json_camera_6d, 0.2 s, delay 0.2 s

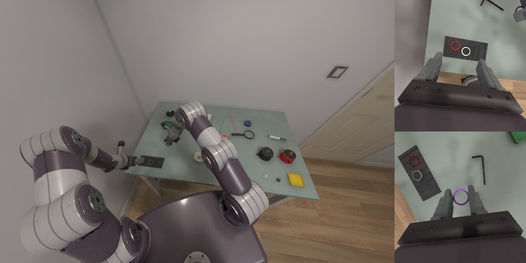R -194 73 907, -39 43 82, 42 -71 57, 34. L -368 165 786, 10 13 99, 99 11 -11, 74. Base. Camera 865, 0 -63 -78
{"right": {"position": [-0.194, 0.073, 0.907], "rotation": [-0.820, -0.565, -0.092, 0.422, -0.705, 0.569], "gripper": 0.034}, "left": {"position": [-0.368, 0.165, 0.786], "rotation": [0.127, -0.985, 0.115, 0.987, 0.114, -0.110], "gripper": 0.074}, "base": [0.000, 0.000, 0.000]}

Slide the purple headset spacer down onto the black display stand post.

{"right": {"position": [-0.159, 0.052, 0.920], "rotation": [-0.794, -0.606, -0.052, 0.486, -0.684, 0.545], "gripper": 0.024}, "left": {"position": [-0.370, 0.143, 0.871], "rotation": [0.076, -0.972, 0.221, 0.996, 0.066, -0.054], "gripper": 0.074}, "base": [0.000, 0.000, 0.000]}
